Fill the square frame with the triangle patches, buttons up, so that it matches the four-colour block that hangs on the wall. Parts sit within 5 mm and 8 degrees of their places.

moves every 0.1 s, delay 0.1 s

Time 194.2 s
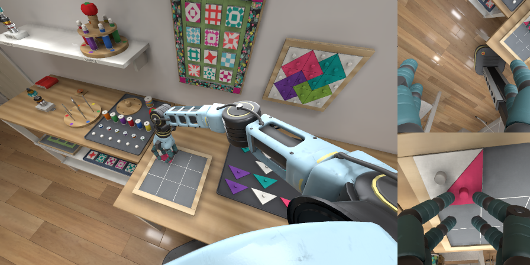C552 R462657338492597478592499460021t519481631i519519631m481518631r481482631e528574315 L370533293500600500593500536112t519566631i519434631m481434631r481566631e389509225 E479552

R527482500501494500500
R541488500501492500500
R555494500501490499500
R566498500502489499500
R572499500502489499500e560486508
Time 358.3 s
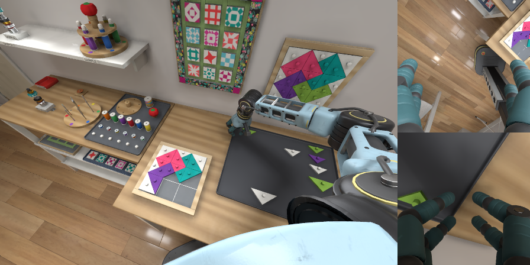C552 R550653374498599515400499491021t519482631i519518631m481519631r481481631e592574306 L370533293500600500593500536112t519566631i519434631m481434631r481566631e389509226 E479552

R548502530497524499500
R539506523497522500500
R529511516498518500500
R517512509499512500500
R508511504
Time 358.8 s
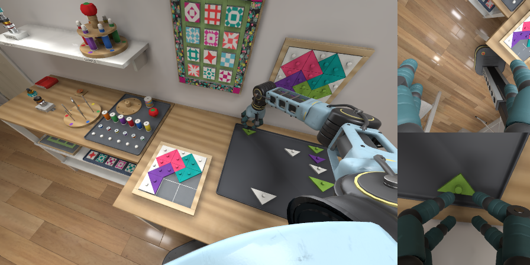C552 R567655384502599510402499521021t519482631i519518631m481519631r481481631e586576309 L370533293500600500593500536112t519566631i519434631m481434631r481566631e389509225 E479552

hold
R501503499
hold
hold
hold
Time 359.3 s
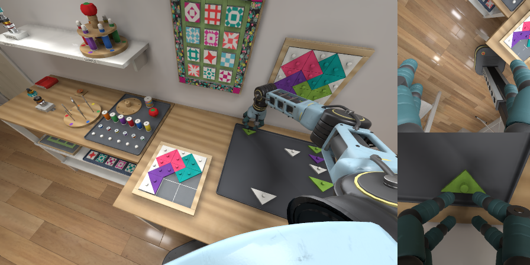C552 R568658385502599510403500525021t519482631i519518631m481519631r481481631e585577309 L370533293500600500593500536112t519566631i519434631m481434631r481566631e389509225 E479552

hold
hold
R499500498
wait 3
R500506499
R500513499
R500515499
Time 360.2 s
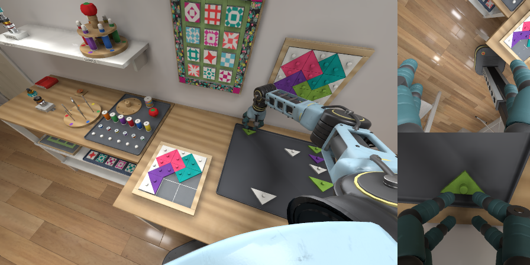C552 R567660385502599510403500525021t519482631i519518631m481519631r481481631e584578310 L370533293500600500593500536112t519566631i519434631m481434631r481566631e389509225 E479552

R500513499t500504500i500495500m500495500r500506500
R500508499
R500505499t500504500i500495500m500495500
Rt500504500i500495500m500495500r500506500
R500500499t500504500i500495500m500495500r500506500
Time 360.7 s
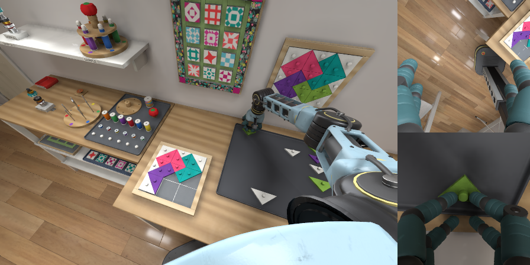C552 R568663385502599510403500525012t519486631i519514631m481514631r481487631e582579310 L370533293500600500593500536112t519566631i519434631m481434631r481566631e389509225 E479552

Rt500502500i500498500m500495500r500506500
Rt500499500i500501500m500495500r500506500
Rm500495500r500505500
Rt500501500i500498500m500497500r500502500
Rt500505499i500493498m500496498r500505498
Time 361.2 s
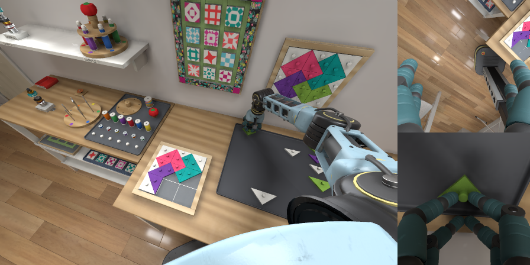C552 R568663385502599510403500525011t519486631i519513631m481508632r481494632e582579310 L370533293500600500593500536112t519566631i519434631m481434631r481566631e389509225 E479552

Rt500508497i500488495m500491495r500510494
Rt500510496i500486494m500488494r500513493
Ri500486494
R500495499i500486494
R500489499
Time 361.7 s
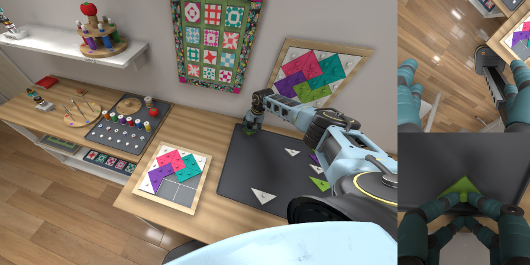C552 R567663385502599510403500525007t519488631i519511631m481507631r481495631e582579310 L370533293500600500593500536112t519566631i519434631m481434631r481566631e389509225 E479552

R497481497500495500500
R490473493500487500500
R479471486499476500500
R467472479500466500500
R457479472500459500500
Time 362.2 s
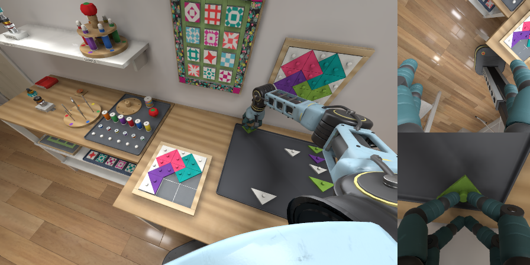C552 R563655383501599511400500509007t519488631i519511631m481507631r481495631e588575308 L370533293500600500593500536112t519566631i519434631m481434631r481566631e389509225 E479552

R449487466500455500500
R444494462499454500500
R441498460499453500500
R441499459499453500500
R441500457499453500500
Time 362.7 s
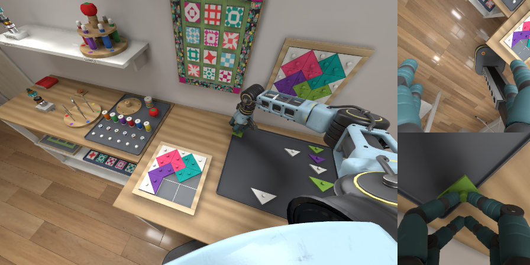C552 R543651370495599509414501450007t519488631i519511631m481507631r481495631e590575307 L370533293500600500593500536112t519566631i519434631m481434631r481566631e389509226 E479552

R442500457499453501500e488504506
R443500456499454501500e485504508
R444499456499454501500
R445499456500454500500
R446499456500454500500
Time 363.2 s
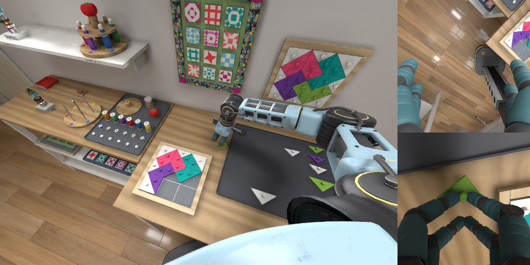C552 R519651353491599504461500408007t519488631i519511631m481507631r481495631e585577310 L370533293500600500593500536112t519566631i519434631m481434631r481566631e389509226 E479552

R447500456500454500500
R448499456499454501500
R449499456499453501500
R450499456499453501500
R451500456500454500500
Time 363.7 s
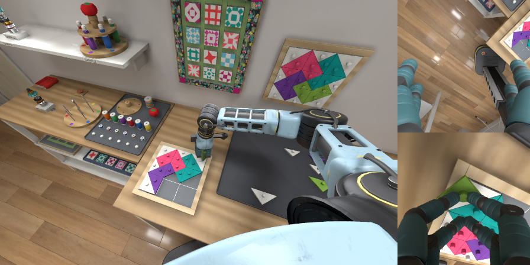C552 R498651336490599497525500403007t519488631i519511631m481507631r481495631e573580314 L370533293500600500593500536112t519566631i519434631m481434631r481566631e389509226 E479552

R452499457500454500500
R452499457500454500500
R455499459500454500500
R459499462500454501500
R467502468499457501500
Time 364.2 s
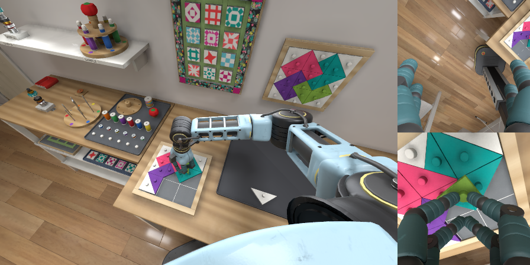C552 R478651319495600492578499438007t519488631i519511631m481507631r481495631e555583316 L370533293500600500593500536112t519566631i519434631m481434631r481566631e389509226 E479552

R476506475499462501500
R485511484500472500500
R493517491
R498517496
R500512498500498501500
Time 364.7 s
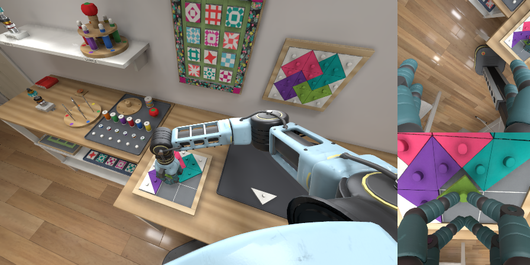C552 R470656311499599489597499476007t519488631i519511631m481507631r481495631e546584315 L370533293500600500593500536112t519566631i519434631m481434631r481566631e389509226 E479552

hold
hold
hold
hold
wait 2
R502499500
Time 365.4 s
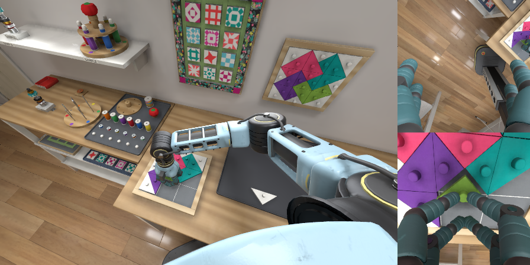C552 R470657311498599489597499477007t519488631i519511631m481507631r481495631e546585314 L370533293500600500593500536112t519566631i519434631m481434631r481566631e389509226 E479552

R503499500
hold
R502500500
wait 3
R502500500500499500500
R502501501500498500500
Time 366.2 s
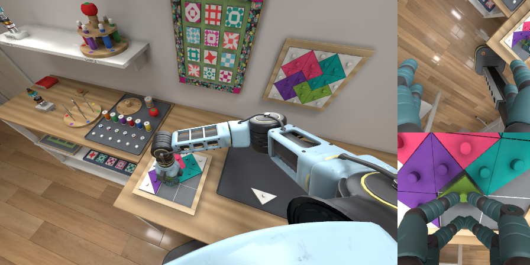C552 R470658311498599489597499477007t519488631i519511631m481507631r481495631e546585315 L370533293500600500593500536112t519566631i519434631m481434631r481566631e389509226 E479552

R502504501
R501506501
R501506501
R501505502t500506498i500489496m500491496r500509496
Rt500502500i500496499m500497499r500503499
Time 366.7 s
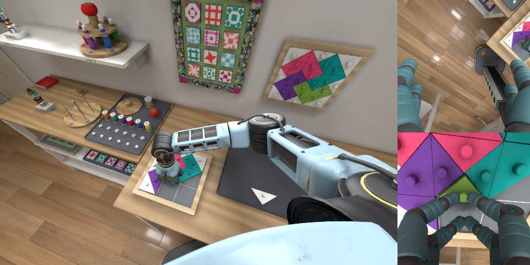C552 R470660312498599489598499478007t519488631i519511631m481507631r481495631e546585314 L370533293500600500593500536112t519566631i519434631m481434631r481566631e389509226 E479552

Rt500499500i500501500m500501500r500499500
R501499500t500497500i500503500m500503500r500497500
R501498500t500495500i500505500m500505500r500495500
R501497500t500492500i500508500m500510500r500488500
Rt500496500i500505500
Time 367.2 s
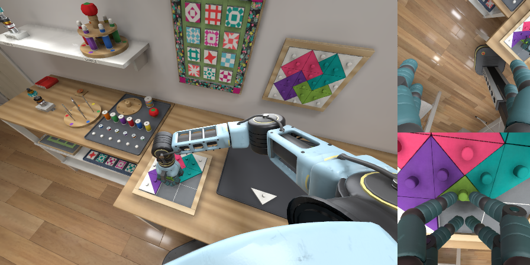C552 R470660312498599489598499478018t519482631i519516632m481512631r481489631e545585314 L370533293500600500593500536112t519566631i519434631m481434631r481566631e389509226 E479552

Rt500499500
hold
hold
R501493499m500501500
R502487499
R509482500500502501500
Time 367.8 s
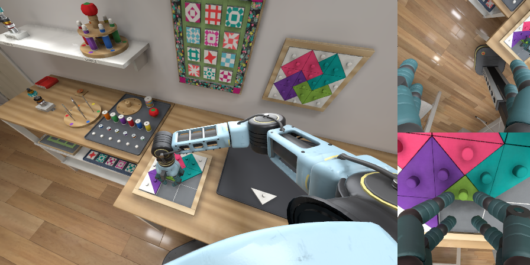C552 R470658312498599489598499478022t519481631i519519631m481519631r481481631e546585315 L370533293500600500593500536112t519566631i519434631m481434631r481566631e389509226 E479552

R518482502500505500500
R533487505500509500500
R546493507500512500500
R558497509499514500500
R566499509499515500500
